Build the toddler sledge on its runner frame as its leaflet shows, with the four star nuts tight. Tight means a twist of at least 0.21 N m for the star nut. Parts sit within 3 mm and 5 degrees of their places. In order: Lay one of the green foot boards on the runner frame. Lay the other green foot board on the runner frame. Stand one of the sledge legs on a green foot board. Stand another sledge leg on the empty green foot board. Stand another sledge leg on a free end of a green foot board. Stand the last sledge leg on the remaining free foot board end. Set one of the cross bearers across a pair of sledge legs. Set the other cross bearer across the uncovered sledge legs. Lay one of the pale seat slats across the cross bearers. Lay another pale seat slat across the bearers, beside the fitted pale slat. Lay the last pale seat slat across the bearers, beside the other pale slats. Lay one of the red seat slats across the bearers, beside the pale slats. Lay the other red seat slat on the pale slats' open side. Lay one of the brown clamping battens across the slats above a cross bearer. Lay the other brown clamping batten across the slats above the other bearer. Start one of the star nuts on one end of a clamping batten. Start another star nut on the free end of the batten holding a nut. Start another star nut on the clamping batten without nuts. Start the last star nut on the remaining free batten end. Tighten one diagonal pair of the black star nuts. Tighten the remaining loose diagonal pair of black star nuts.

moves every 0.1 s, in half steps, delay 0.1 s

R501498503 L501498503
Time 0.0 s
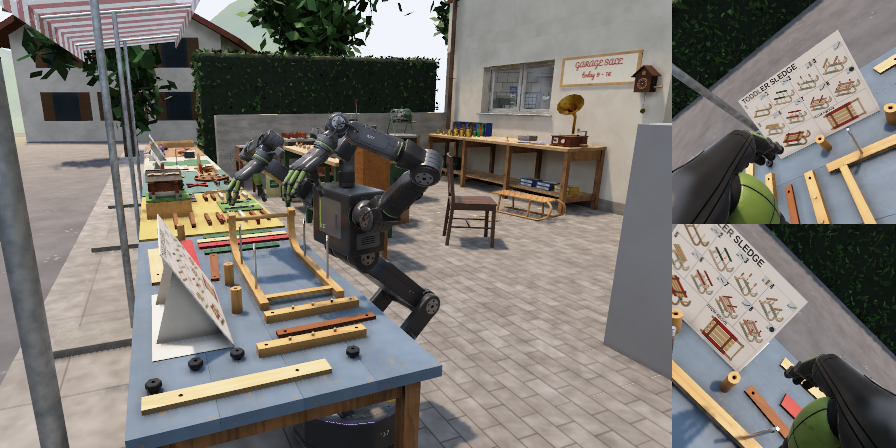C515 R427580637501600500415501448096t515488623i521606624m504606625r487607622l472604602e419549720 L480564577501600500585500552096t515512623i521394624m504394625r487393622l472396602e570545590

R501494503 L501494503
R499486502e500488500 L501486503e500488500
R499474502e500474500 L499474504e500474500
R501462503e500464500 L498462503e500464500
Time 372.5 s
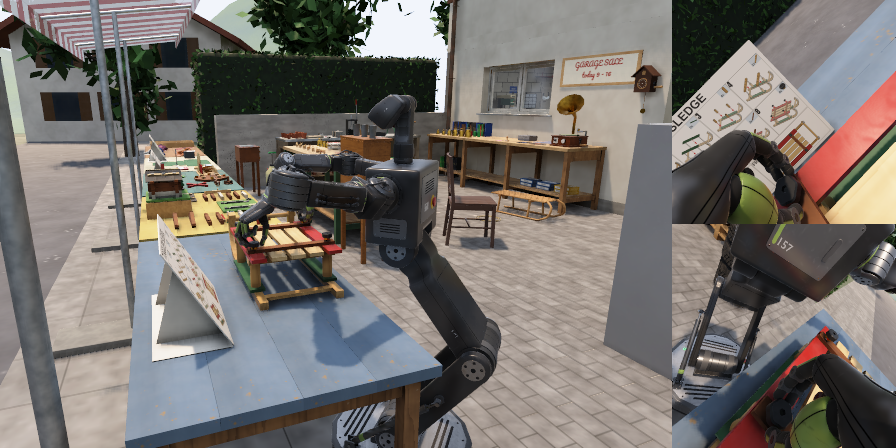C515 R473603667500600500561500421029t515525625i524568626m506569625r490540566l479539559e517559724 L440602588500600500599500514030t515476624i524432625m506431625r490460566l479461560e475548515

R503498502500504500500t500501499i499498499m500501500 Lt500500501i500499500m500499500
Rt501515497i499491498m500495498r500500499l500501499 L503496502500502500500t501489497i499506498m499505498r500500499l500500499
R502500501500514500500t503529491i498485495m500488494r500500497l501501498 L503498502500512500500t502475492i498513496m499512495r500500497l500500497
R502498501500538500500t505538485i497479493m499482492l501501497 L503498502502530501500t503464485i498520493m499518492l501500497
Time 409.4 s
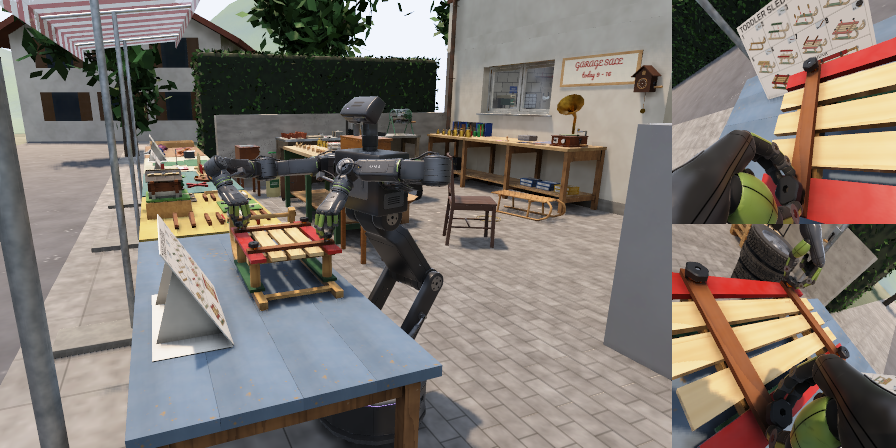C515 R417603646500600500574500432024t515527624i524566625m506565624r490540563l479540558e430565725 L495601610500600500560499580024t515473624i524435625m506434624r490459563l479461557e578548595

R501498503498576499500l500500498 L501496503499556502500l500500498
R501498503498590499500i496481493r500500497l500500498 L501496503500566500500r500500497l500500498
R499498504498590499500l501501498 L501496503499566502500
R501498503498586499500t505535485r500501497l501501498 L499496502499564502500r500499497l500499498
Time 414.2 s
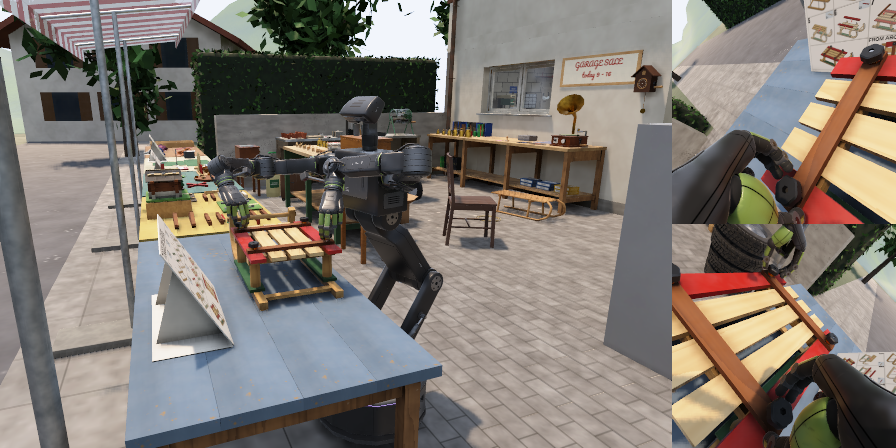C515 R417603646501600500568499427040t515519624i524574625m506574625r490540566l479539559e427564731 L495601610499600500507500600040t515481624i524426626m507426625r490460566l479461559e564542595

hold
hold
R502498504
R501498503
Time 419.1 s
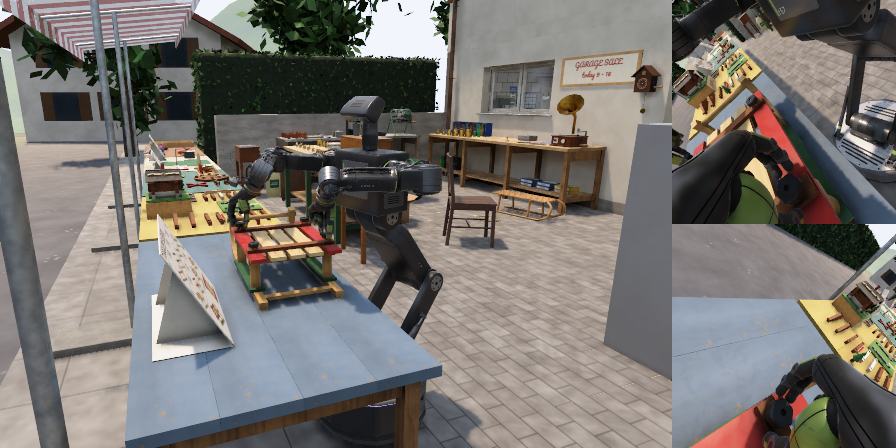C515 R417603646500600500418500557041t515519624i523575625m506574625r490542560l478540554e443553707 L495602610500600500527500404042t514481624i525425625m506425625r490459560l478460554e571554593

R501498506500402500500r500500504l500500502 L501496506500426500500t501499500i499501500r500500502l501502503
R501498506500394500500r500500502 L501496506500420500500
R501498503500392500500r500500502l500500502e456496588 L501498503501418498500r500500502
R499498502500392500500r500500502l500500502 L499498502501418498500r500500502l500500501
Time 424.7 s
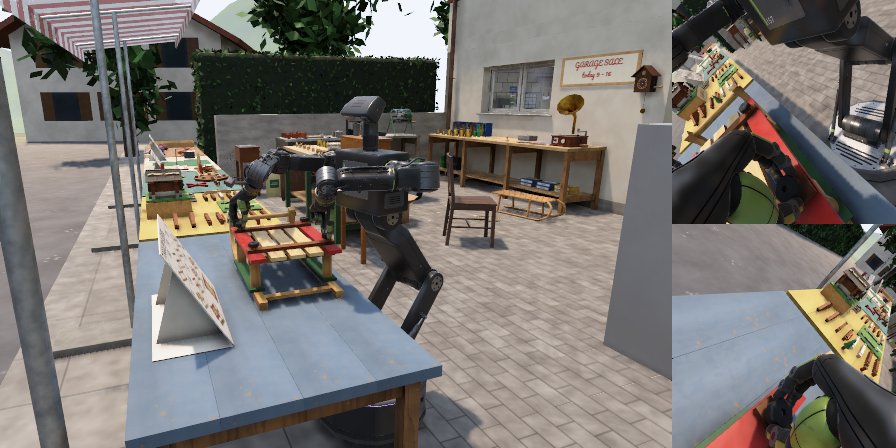C515 R418604646500600500429500570024t515527624i524566625m506566625r490542556l478542551e445554704 L495602610500600500514500401023t518471624i526435625m506433625r490457556l478459551e569552593

Rt501515496i499491498m500492498 Lt499485496i498508498m500507498
R499498504498498499500t500499500i500501500m501500500r500499500 L497496505500498500500t500501500i500499500m500499500
R499498504498496499500t500497500i499503500m501502500r500499500 L497496505500496500500t500502500i500497500m500497500
R501498503500496500500t500496500i499504500m500504500 Lt500504500i500496500m500495500
Rt499493500i499508500m500508500r500499502l500499501 L498498503498498499500t498507500i499492500m500493500r500502502l500501502
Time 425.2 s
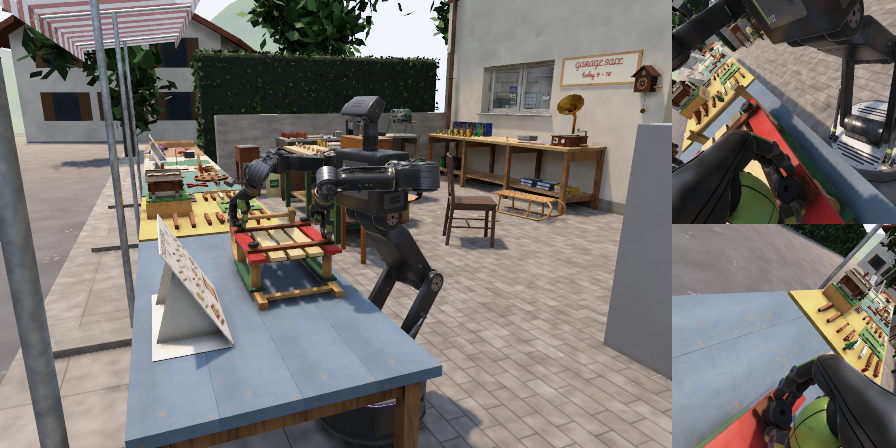C515 R418604646500600500428500569029t516524624i524569626m506568625r490542556l478542551e445554705 L495601610499600500516501401029t519475624i526432626m506431625r490457556l478459551e569552593

R501498503500496500500i500505500m500507500r500499506l500498505 L501498503498496499500t496507500i499494500m500497500r500502506l500502505
R501498503500478500500t500497500m500503500r500499506l500499504e489488517 L502498504500484500500t496504500r500500505l500501504
R501496503500454500500r500499503l501498504e475474534 L502498504501466498500t498501500i499500500r500500503
R501496506500428500500t500501500i500499500r500500502l501499504 L502498504499446497500t499499500r500500502l501500502
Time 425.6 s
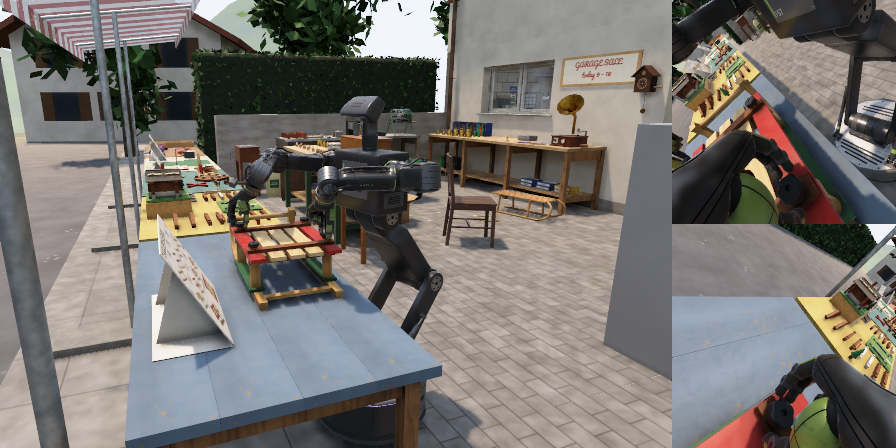C515 R417604646500600500420500560041t515519624i524574626m506574625r490541562l478540555e443553706 L495602610500600500524500403041t515481624i525426626m506426625r490459561l478460555e571552593

R501498506500410500500r500500502l501499504e452476574 L501496506500430500500r500500502
R501498506500400500500 L501496506500422500500r500500502l500500502
R501498503500396500500r500500502 L502498504500420500500r500500502l500500502
R501498503500396500500r500500502 L501498503500420500500r500500502
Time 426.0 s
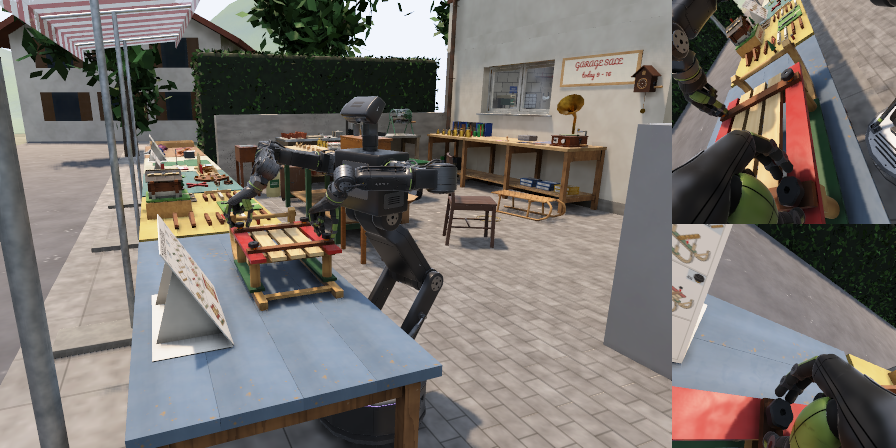C515 R418603646500600500400500496039t515519624i524574626m506574625r490540564l479539559e434548721 L495602610500600500570499428039t515480624i524426626m506426625r490459563l478460557e583554594

R501498503500398500500 L498496503500420500500
R499498502500400500500 L499498504501422498500r500501501l500500501e536494511
R498498503501400498500 L501498506503424499500r500501501
R498498503498404499500 L501496503500428500500
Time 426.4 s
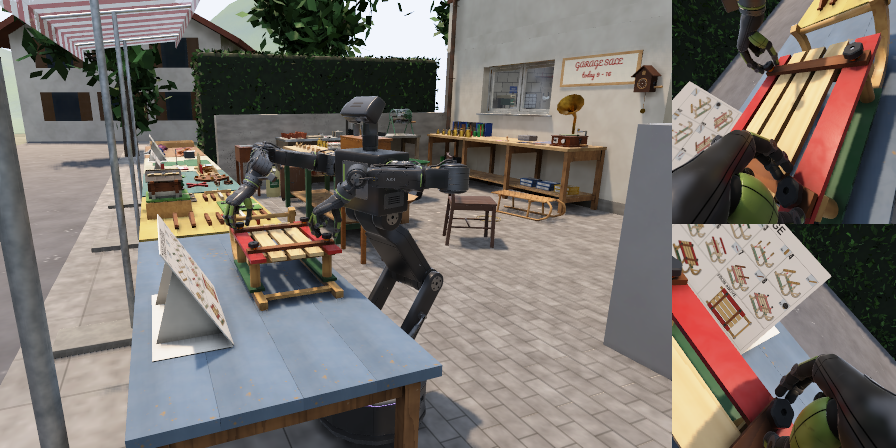C515 R418603646500600501430500428039t515519624i524573626m506574625r490540566l479539559e426550739 L495602610501600500598499479039t515480624i524426626m506426625r490459565l478460559e592554597

R498498503498412499500 L501498503500432500500l501501501
R499498502498418499500 L499498502500434500500
R497498501498418499500 L499498502501436498500
R499498502500418500500 L498498503501436498500
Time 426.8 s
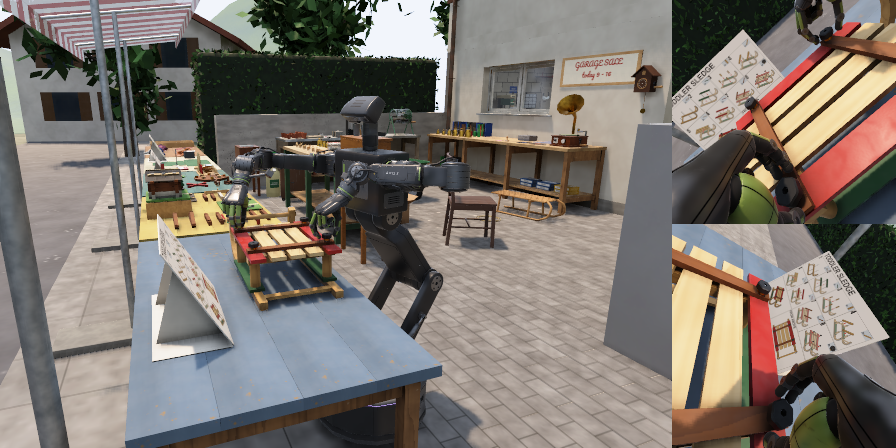C515 R418603646500600500489500401039t515519624i524573626m506574625r490540566l479539559e423557746 L495602610500600500596500529039t515480624i524426626m506426625r490460566l479461560e593553597

R499498502500412500500e507546452 L499498504500432500500
R501498503500406500500 L499496504500428500500e438462493
R502500504500424500500 L501496503500442500500
R502496501499462502500 L501496503498470499500
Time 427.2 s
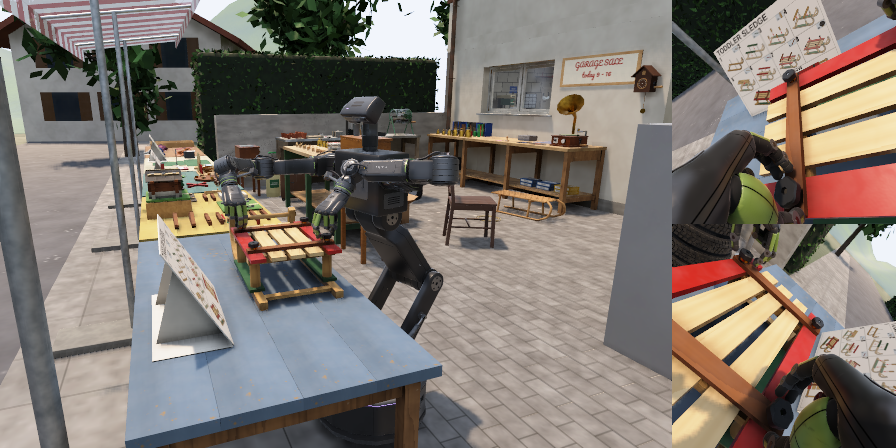C515 R418603646501600500551500414039t515519624i524573626m506574625r490540566l479539559e425565737 L494601610499600500570500571039t515480624i524426626m506426625r490460566l479461560e584548596

R502500504
hold
R501498506500500500500
hold
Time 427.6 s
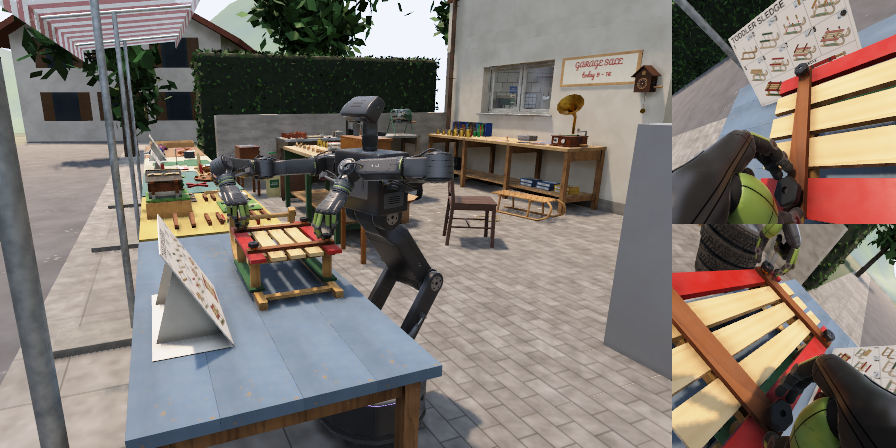C515 R418603646500600500559500419039t515519624i524573626m506574625r490540566l479539559e426565733 L495601610500600500564500576039t515480624i524426626m506426625r490460566l479461560e580546595

R499498502
hold
hold
hold
hold
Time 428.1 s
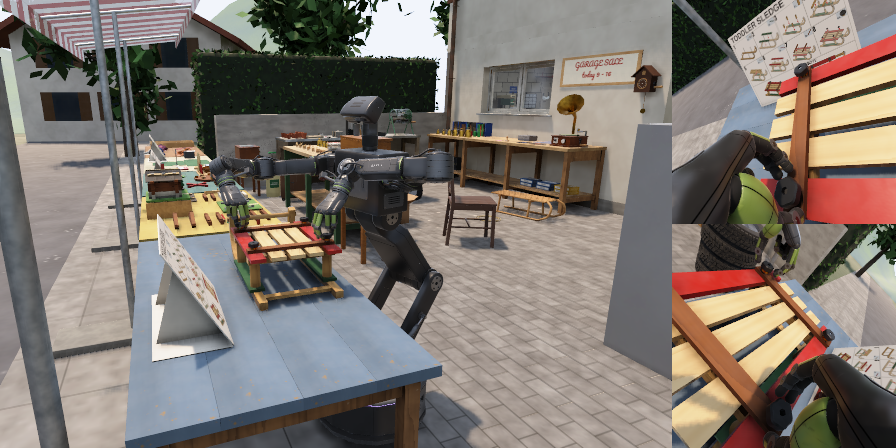C515 R418603646501600500559500419039t515519624i524573626m506574625r490540566l479539559e427565733 L495601610500600500565500576039t515480624i524426626m506426625r490460566l479461560e580546595

R502498504 L502496504
hold
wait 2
Rt500505500i500494500m500495500 L502500501t500495500i500506500m500505500
R499498504500502500500 L502500501500502500500
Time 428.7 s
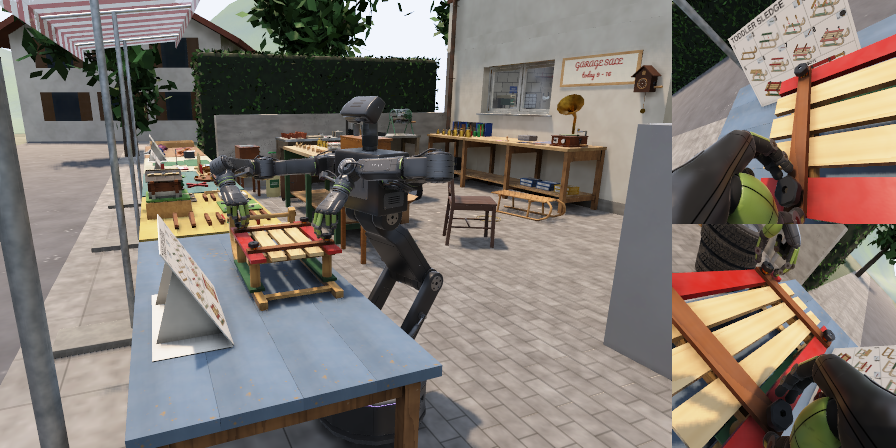C515 R418603646500600500559500419039t515519624i524573626m506574625r490540566l479539559e427565733 L495601610500600500565500576039t515480624i524427626m506427625r490460566l479461560e580546595

R499498504500504500500i500494499m500495500 L502500501t500495500i500506500m500505500
Rt500504500i500493499m500495500 L502498501500502500500t500496500i500506500m500505500
R501498503500502500500i500499500m500495500 L502498504500504500500t500496500i500506500m501500500
R501498503500502500500t500505499i500497499m500497499 Lt500494499i499504499m500503499l500500499
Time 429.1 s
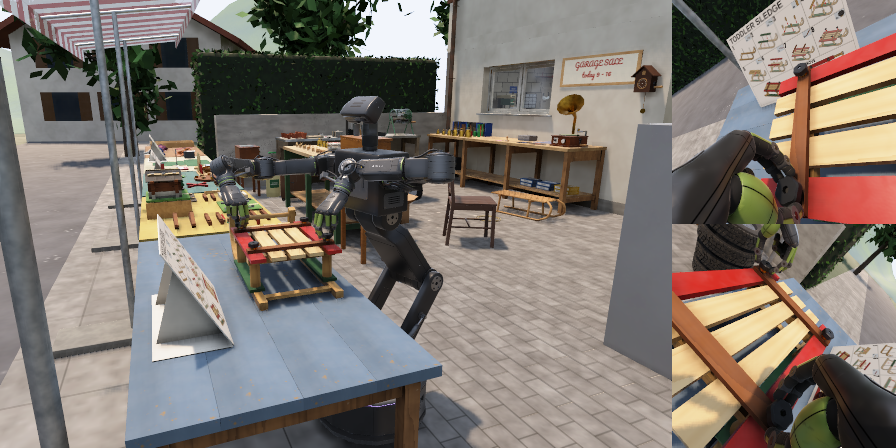C515 R418603646501600500557500418028t515524624i524567626m506568626r490540566l479539559e426565733 L495601610500600500566500575028t515475625i524434626m506432626r490460566l479461560e581546595

R499498504499504502500t502519495i499491497m500491496r500500498l500501498 L502498504500502500500t501480494i498510496m500510496r500500498l500500498
R499498504499508502500t503532488i498484495m499485493r500500497l500500497 L501498503500506500500t503468487i497517493m499517493r500500497l501500497
R499496504500526500500t504535485i497482494m499483492 L501498503500520500500t503468487i497518494m499517493r500500497
R501496503500550500500t504535486i497480494m499481492r500500497l501500497 L501496503500538500500t502476492i498514496m499513495r500500497l501499497
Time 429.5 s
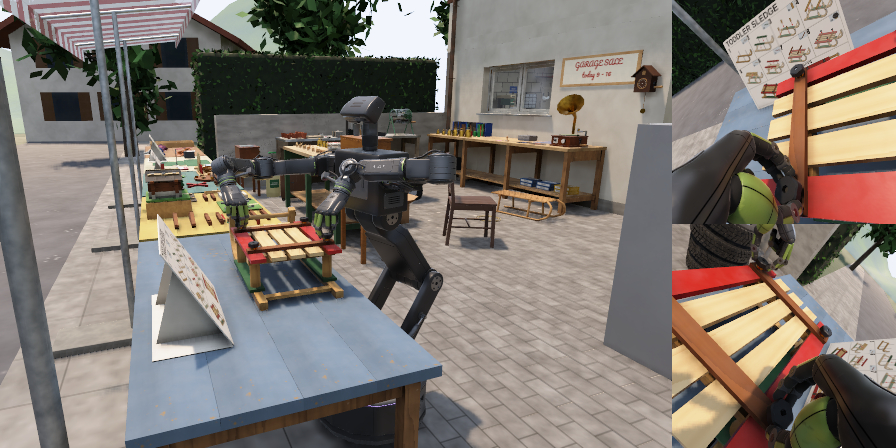C515 R418603646500600500553500415025t516527624i524566625m506567625r491540563l479539557e426565735 L495602610500600500569500572024t516472624i524434625m506432625r490460564l479461558e582547596

R501496503498570499500i497480493r500500497 L501496503500552500500r500500497
R501496503498582499500t503534486l501501498 L501498503499562502500t501473490i498516495m500514495r500500497l500500498
R499498504500586500500t503535485i497481493r499500497l500500498 L501498503499566502500t502469488i498517494m500515494r500500497l500500498
R499498504500586500500e498480518 L501498503499568502500t501476492i498513496m500512496l500500498
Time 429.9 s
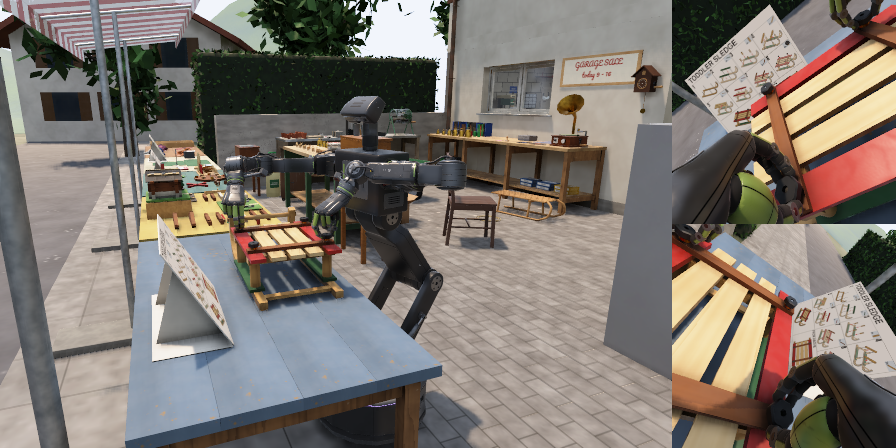C515 R418603646500600501502501400024t515527624i524565625m506566625r491540560l479539554e423563744 L495602610500600500592500539024t516473624i524434625m506433625r490460560l479461555e590552597

R499498504498588499500t505535485r500501497l500501498 L501498503499568502500t501472489i498516495m500514494r500499497l500499498
R499498504500592500500 L501498503499570502500t502468487i497517494m500516493l500499498
R501498503500594500500 L501498503499572502500t502469487e494498498
R501498503500598500500r499501499l500501499 L499498502499576502500t501474490i497513495m499513495r499499499l500499499
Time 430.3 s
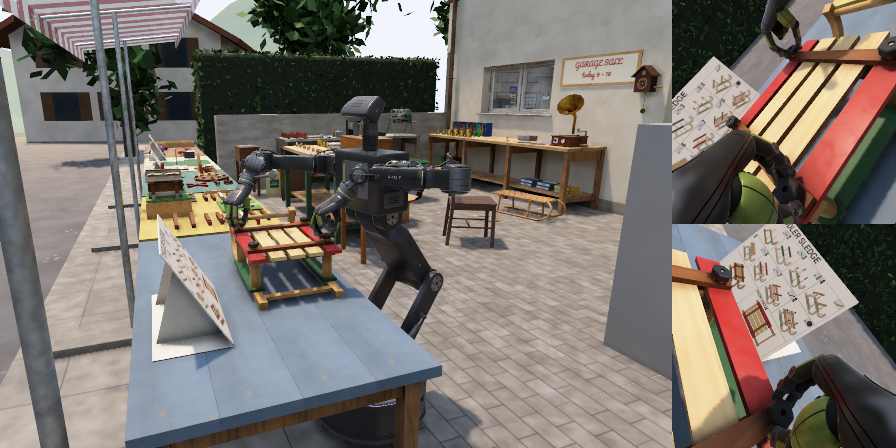C515 R418603646501600500441501420024t514527624i525565625m505567625r490541557l479540552e424559744 L495602610500600500599500489024t516473624i524435625m506433625r490459557l479460552e594555598

R499498504500604500500 L499496502499578502500t501471489i498516495m499514495l500499499
R499498504500606500500 L499496502499580502500t502467486i498517494m499516493r500499499
R499498504500604500500r500501499e539492411 L499496502499582502500t502465485i498518494r500498499
R499498504500604500500 L499496502499582502500
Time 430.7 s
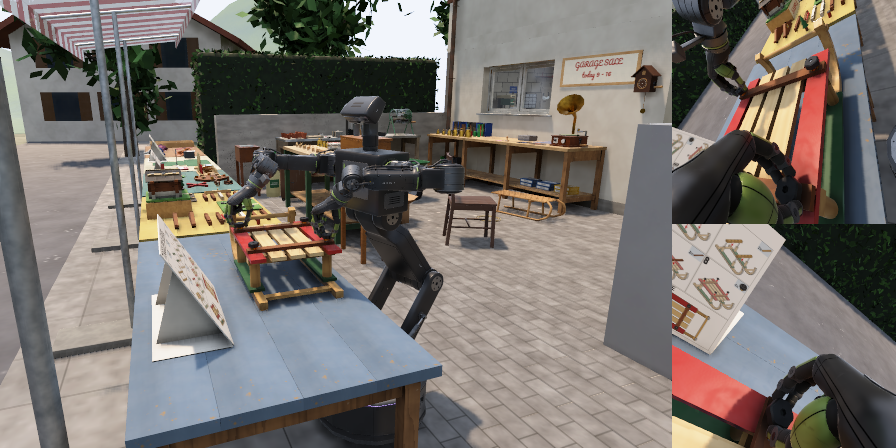C515 R418603646500600500401500483024t514527624i525565625m505566625r490542557l478541551e428556730 L495602610500600500577500436024t516473624i525435625m506433625r490458556l478459551e588554596

R501498506500604500500e557484406 L498496503497580501500
R501498506500602500500e565474411 L498496503497580501500
R501498506500594500500 L498496503500574500500
R501498506500560500500 L497496505500548500500
